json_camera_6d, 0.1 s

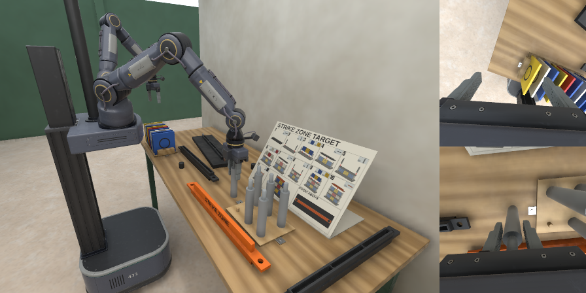R 57 110 842, 0 93 36, 48 31 -82, 36. L -460 -325 1505, 0 94 35, 72 24 -65, 110. Base. Camera 502, 0 -94 -35
{"right": {"position": [0.057, 0.110, 0.842], "rotation": [0.875, -0.170, 0.453, 0.483, 0.312, -0.818], "gripper": 0.036}, "left": {"position": [-0.460, -0.325, 1.505], "rotation": [0.696, -0.254, 0.671, 0.718, 0.243, -0.652], "gripper": 0.110}, "base": [0.000, 0.000, 0.000]}

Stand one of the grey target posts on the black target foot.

{"right": {"position": [0.057, 0.110, 0.843], "rotation": [0.875, -0.171, 0.452, 0.484, 0.311, -0.818], "gripper": 0.018}, "left": {"position": [-0.461, -0.325, 1.505], "rotation": [0.696, -0.254, 0.671, 0.718, 0.243, -0.652], "gripper": 0.110}, "base": [0.000, 0.000, 0.000]}
